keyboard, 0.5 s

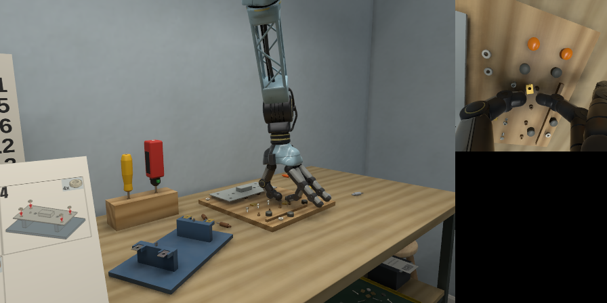R 169 319 972, 7 100 -5, 80 -8 -60, 15, tips 0 -20 158, 30 122 159, 0 18 161, -30 122 159. Camera 349, 0 17 99, 100 2 0

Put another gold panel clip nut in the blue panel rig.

> a1 f11
